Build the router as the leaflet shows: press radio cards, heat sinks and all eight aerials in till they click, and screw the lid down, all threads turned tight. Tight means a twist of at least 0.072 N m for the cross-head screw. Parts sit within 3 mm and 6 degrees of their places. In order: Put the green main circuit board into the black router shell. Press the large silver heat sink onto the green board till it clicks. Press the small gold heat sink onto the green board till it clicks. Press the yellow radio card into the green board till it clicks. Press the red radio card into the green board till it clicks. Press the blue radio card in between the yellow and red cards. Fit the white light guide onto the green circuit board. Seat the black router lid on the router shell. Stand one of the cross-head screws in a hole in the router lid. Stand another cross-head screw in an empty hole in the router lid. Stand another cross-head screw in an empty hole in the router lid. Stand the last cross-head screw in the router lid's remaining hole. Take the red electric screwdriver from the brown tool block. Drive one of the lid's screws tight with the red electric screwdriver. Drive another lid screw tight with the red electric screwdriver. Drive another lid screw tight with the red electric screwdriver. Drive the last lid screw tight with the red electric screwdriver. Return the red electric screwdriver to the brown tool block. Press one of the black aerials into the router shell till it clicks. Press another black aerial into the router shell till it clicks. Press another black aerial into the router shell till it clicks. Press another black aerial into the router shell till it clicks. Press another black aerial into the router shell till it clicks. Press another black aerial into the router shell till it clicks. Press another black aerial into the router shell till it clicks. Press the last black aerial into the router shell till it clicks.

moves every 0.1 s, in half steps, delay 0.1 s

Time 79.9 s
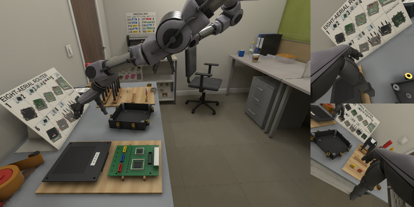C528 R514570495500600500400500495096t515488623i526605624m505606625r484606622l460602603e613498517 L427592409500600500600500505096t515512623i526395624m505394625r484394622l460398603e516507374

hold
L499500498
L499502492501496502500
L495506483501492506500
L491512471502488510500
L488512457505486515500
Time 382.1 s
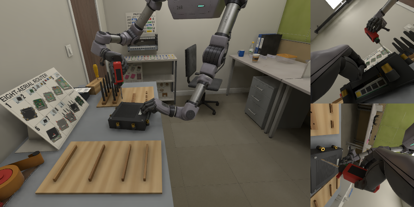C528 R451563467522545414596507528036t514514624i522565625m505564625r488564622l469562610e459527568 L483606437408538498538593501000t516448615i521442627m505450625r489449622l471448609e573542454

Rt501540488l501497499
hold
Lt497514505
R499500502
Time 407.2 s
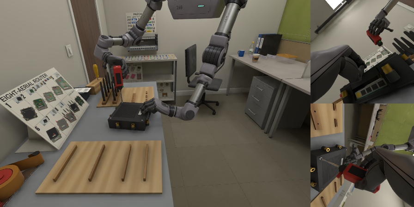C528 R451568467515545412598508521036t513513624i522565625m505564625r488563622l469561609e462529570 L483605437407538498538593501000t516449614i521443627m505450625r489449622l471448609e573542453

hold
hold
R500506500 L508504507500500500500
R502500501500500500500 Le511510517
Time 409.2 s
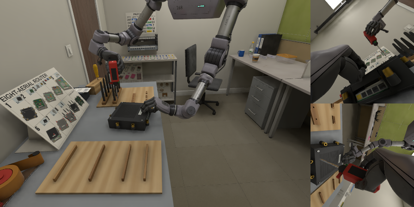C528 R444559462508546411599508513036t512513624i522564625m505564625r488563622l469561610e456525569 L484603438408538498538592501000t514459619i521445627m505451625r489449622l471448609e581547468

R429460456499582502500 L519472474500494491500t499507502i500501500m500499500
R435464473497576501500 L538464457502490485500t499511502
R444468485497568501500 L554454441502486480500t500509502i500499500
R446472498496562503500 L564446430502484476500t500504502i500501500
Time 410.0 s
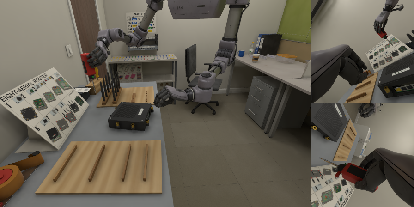C528 R415546458429546447563508423036t513513624i522565625m505564625r488563622l469561609e472535570 L507582413425565485564576513004t514469623i521449626m505450625r489449622l471448609e603549486

R443488558500574504500 L583426429509476464500t501497500i500499500
R442494575501582503500 L584424435512474461500t501497500
R441498586501586503500 L580424442514472458500t500497500
R440506599503588504500 L581424444520470452500
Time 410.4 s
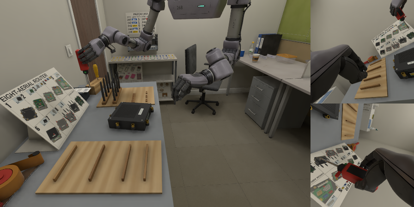C528 R402544474412546493511508401036t513513624i522565625m505564625r488563622l469561609e482542564 L526566399449584480578554531000t515466623i520453625m505450625r489449622l471448609e607550484

R444510604503588504500 L583424445525466450500t500497501i500497501
R446516610501590503500 L583430441530464450500t501497501
R450518607501588503500 L575442439530468455500t501496501
R450524610503588502500 L560458446524478465500t500494500
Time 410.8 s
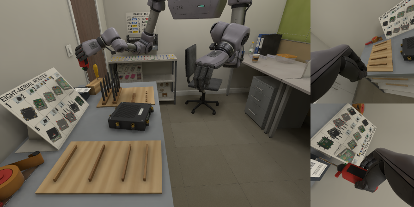C528 R390548499426546549449508415036t513513624i522565625m505564625r488563622l469561609e479542559 L546551387485599491580517558000t515464625i521451625m505450625r489449622l471448609e604549461

R452528611503590502500 L542478462514486478500t500494499
R452532615503592502500 L523492479t501486495i500505498m500503499
R452534611502592501500 L507498492502498497500t501493497i500503498m500501499
R459532598503584499500 Lt501497499i500501499m500501500
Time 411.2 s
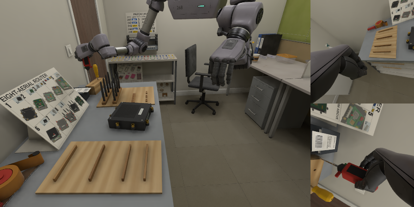C528 R381555525473546585407508465036t513513624i522565625m505564625r488563622l469561609e467538551 L554546380499600499575502566000t514459624i521451625m505450625r489449622l471448609e606546451

R469528577503570499500
R479526550502552501500 Lt501495499
R490518522502528501500 Lt501495499
R498510508 Lt501496498i500499500
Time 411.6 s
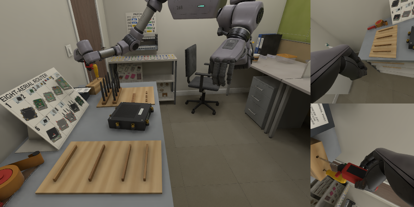C528 R376561539513545588401508511036t513513624i522565625m505564625r488563622l469561609e458533541 L554546380499600499575501566000t514461625i521452625m505451625r489449622l471448609e606546451

R501504503501502498500
hold
hold
R498512499503500502500 Lt501495499
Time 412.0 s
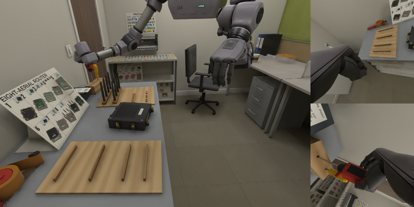C528 R376562540516545588401509513036t513513624i522565625m505564625r488563622l469561609e458533541 L554546380499600499575501566000t514461624i520452625m505451625r489449622l471448609e606546451

R497528498506500501500
R499544497
R498552499
R500558500
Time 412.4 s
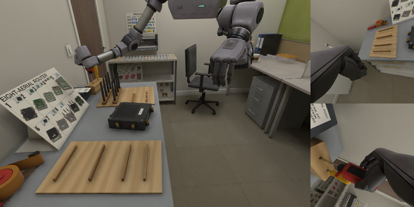C528 R376569540516543589401508514036t513513624i522565625m505564625r488563622l469561609e459534536 L554546380499600499575501566000t514461624i521452625m505451625r489449622l471448609e606546451

R500554500 Lt501496498
R500542500
R500524500
R498510499
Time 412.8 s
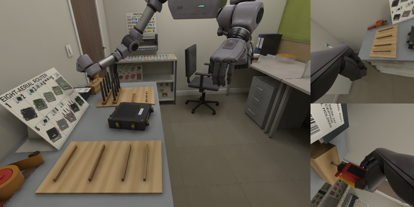C528 R376580539516543589401508514036t513513624i522565625m505564625r488563622l469561609e460534532 L554546380499600499575501566000t514461624i520452625m505451625r489449622l471448609e606546451

Li500498500
hold
Rr500497499l499497499
R500500500l499497499
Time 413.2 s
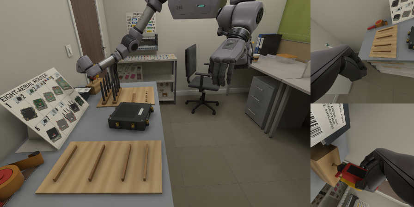C528 R376580539515543589401508513036t512513624i522565625m505564625r488563622l469561609e460534532 L554546380499600499575501566000t514461624i520452625m505451625r489449622l471448609e606546451

Rt504540489l499497499
Rl499497499 Lt500496499
Rl499498499
Rl499498499
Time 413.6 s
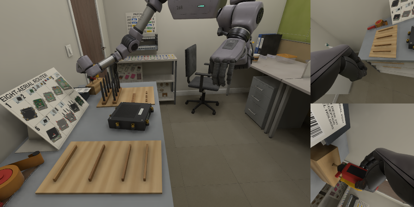C528 R376580539515543589401508513036t512513624i522565625m505564625r488563622l469561609e459534532 L554546380499600499575501566000t514462624i520452625m505451625r489449622l471448609e606546451

Rl499498500
Rl499499500
Rl499499500
Rt504539490i499482494l499498500
Rt501519497i499491497m500495498r500498500l500499500
Rt500499500i500499500m500499500r500499500l500499500
Ri500501500m500501500r500501500l500501500
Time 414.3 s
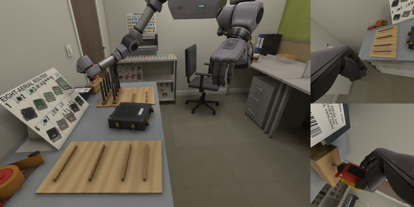C528 R376580539515543589401508513037t512513624i522565625m505564625r488564622l469562609e459534532 L554546380499600499575501566000t514461624i520452625m505451625r489449622l471448609e606546451

hold
Rt500501500i500501500m500502500r500502500l500502500
Rt500500499i500501500m500502500r500502500l500502500
Rt500497500i501506500m500506500r499506500l499506500
Rt502498500i501512500m500511500r499510500l497513500
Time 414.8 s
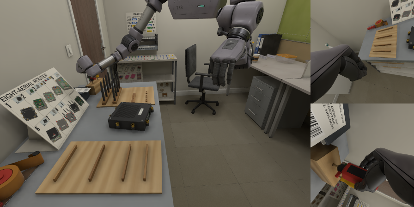C528 R376580539515543589401508513042t512510624i522567626m505567625r488566622l468564609e459534532 L554546380499600499575501566000t514461624i520452625m505451625r489449622l471448609e606546451

Rt502497501i501514500m500513500r499511500l497516500
Rt502497500i501512500m500513500r499512500l497514500
Ri501508500m500509500r499512500l498511500
Rt501500500r499508500
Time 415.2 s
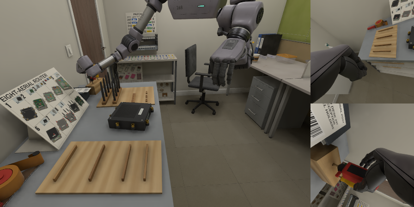C528 R376580539515543589401508513061t514507624i524583626m505582626r486579622l465581609e459534532 L554546380499600499575501566000t514461624i520452625m505451625r489449622l471448609e606546451

Rt501501500
Rt500502500
R500486500
R502466501t500501500 Li500498500
